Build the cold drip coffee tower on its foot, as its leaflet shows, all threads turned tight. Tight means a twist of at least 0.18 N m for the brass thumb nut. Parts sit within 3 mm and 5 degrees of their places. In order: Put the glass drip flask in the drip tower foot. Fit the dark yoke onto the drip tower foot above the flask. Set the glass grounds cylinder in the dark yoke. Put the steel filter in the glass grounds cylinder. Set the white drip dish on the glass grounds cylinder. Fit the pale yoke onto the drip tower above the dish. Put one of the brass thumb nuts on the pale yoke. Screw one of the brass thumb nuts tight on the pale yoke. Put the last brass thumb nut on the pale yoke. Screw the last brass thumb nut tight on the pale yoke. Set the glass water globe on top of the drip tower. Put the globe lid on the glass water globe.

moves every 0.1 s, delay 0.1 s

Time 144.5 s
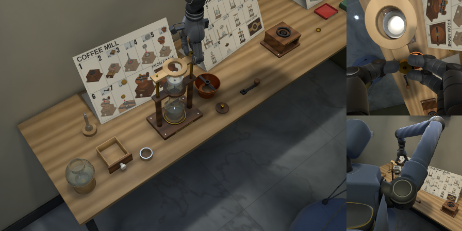C554 R514741492500600500472500596013t500480659i515515660m485515660e610618535

hold
Rt500504498i500496499m500497499
R501500499i500497499
R501501499
R501502498
R501503499t500505497i500496498m500496498
R501498499
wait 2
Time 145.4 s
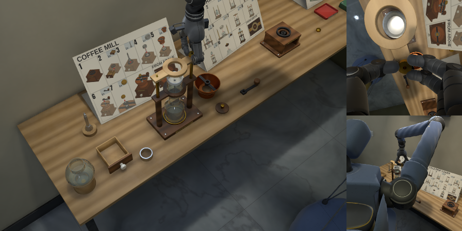C554 R514741492500600500472500596013t500480658i515514660m485515659e610618535

hold
hold
R501499499500508500500t500505498i500497499m500497499
R501499499500517500500
R501499499500529500500m500496499
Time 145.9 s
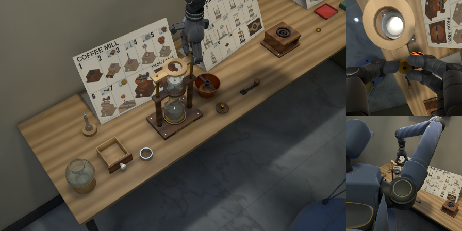C554 R514741492500600500479500598013t500480658i515514660m485515659e610618535

R500499499500538500500t500506497i500496498
R500499499500545500500t500507497i500495498m500495498
R500499499500550500500m500494498
R500499499500552500500e496516505
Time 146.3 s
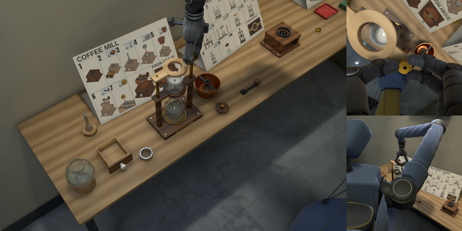C554 R514741493500600500535500594012t500480658i515514660m485515660e610623538

R501499500500551500500
R501499500500551500500
R501499500500551500500
R501499500500552500500
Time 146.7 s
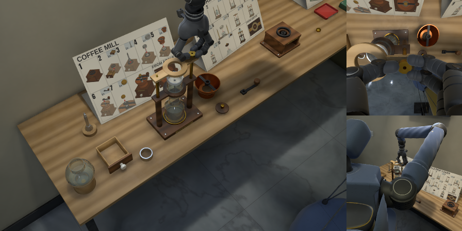C554 R514741493500600500589500546012t500480658i515514660m485515660e609629541

R501499500500552500500e496513502
R501499500500551499500
R501499499500551500500
R501499500500552500500
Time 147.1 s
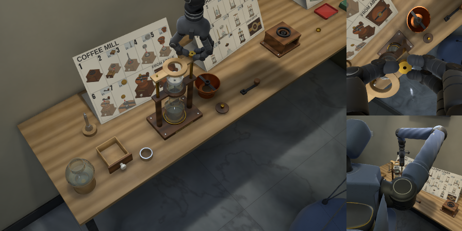C554 R514741493501600500596499474012t500480658i515514660m485515660e609634543

R502499500500551500500
R502499499500551500500e498513503
R502499499500551500500
R502499499500550500500e499500499
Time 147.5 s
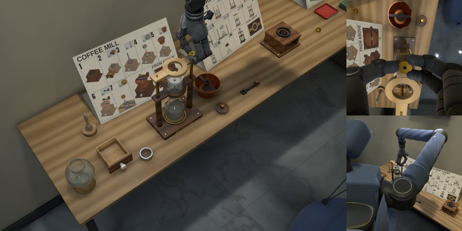C554 R514741493500600500553500415012t500480658i515514660m485515660e609640545

R502499499500548500500e499496497
R502498499500546500500
R502499499499546500500
R501499499500545500500e498502499
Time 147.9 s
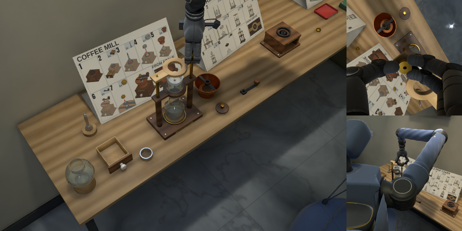C554 R515741493500600500487500401012t500480658i515514660m485515660e609640545

R501499498500546500500e498494496
R501499497500549500500
R501499498500550500500e498509501
R501499498500549500500e498501498
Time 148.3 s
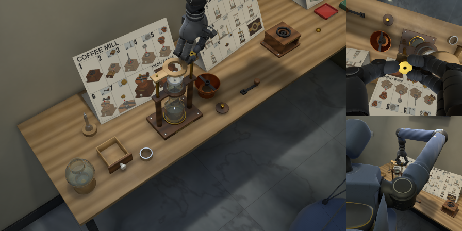C554 R515742493500600500421500438012t500480658i515514660m485515660e609641545

R501499498500547500500e499496497
R501499498500546500500
R501499498500548500500e497509500
R500499498500547500500e497509500
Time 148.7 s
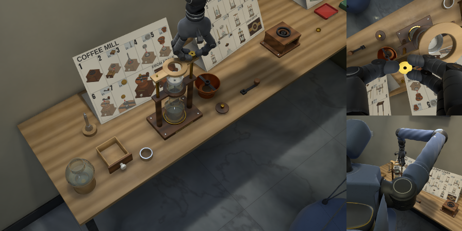C554 R515742493500600500400500493012t500480658i515514660m485515660e609640545

R500499498500540500500e499496497
R501499498500530500500e500487495
R501499498500516500500
hold
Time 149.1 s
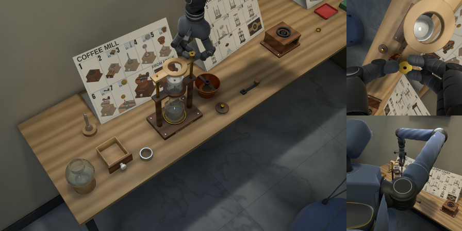C554 R515742492500600501411500545012t500480658i515514660m485515660e608638544

R501499499
hold
R501499499500499500500t500505498i500496499m500496498e499499498
R501499499500496500500t500501499i500499499m500499499e500495497
R501499499500493500500t500499500i500501500m500501500e500494497
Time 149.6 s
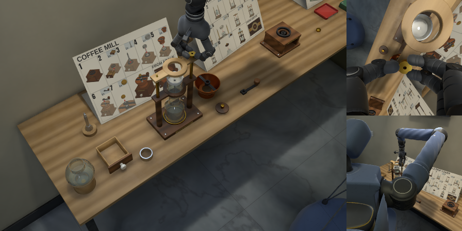C554 R515742493500600500410500544012t500480658i515514660m485515660e609636543

R501499499500488500500t500498500i500502500m500502500
R502499499500483500500t500497500i500503500m500504500
R502499499500474500500t500496500i500505500m500506500e500495497
R502499499500465500500t500496500i500508500m500507500
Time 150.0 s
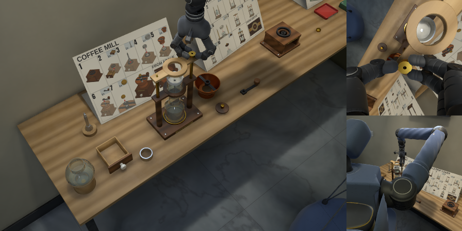C554 R515742493500600500405500530017t500477659i515517660m485517660e609635543

R501498499500456501500t500499500i500507500m500504500
R501498498500451500500i500504500e500489495
R501498499500449500500t500501500i500501500
R500497499500449500500i500499500e499487492
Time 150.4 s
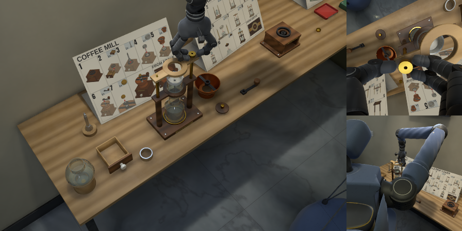C554 R515742493500600500407500462026t500475658i515524660m485523660e610628541

R500499499500449500500
R500498500500449501500e499488491
R500498499500449501500
R501498499500449501500
